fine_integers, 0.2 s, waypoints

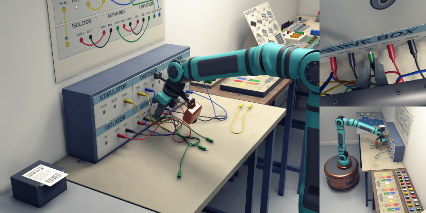R 736 27 64, 47 12 -87, 24 -97 0, 10. Camera -421 1144 760, 66 -65 -38, -70 -71 -2
73612,2718,6383,-29629,-3602,-7711,980

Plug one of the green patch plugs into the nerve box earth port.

73900,2761,6387,-29575,-3718,-7705,36
